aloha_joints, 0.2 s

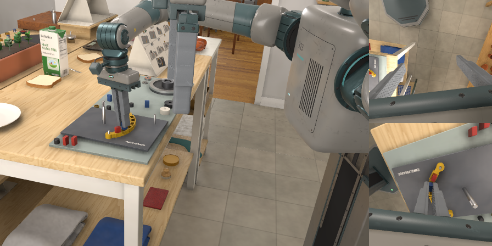R joints 94 40 -100 104 -83 84 16, 570 -199 61, -11 1 -99, 73 -68 -9, 9. L joints 132 48 -100 116 124 -97 68, 459 243 353, 0 0 -100, 0 100 0, 128. Torso joints 712. Base. Camera 514 784 565, -12 -88 -45, -99 9 7
[2.312, 0.844, -1.751, 2.025, 2.172, -1.701, 1.178, 1.00, 1.641, 0.694, -1.744, 1.823, -1.448, 1.469, 0.282, 0.07, 0.712, 0.000, 0.000, 0.000]

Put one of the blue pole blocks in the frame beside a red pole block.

[2.312, 0.844, -1.751, 2.025, 2.172, -1.701, 1.178, 1.00, 1.633, 0.689, -1.745, 1.807, -1.454, 1.465, 0.271, 0.00, 0.712, 0.000, 0.000, 0.000]
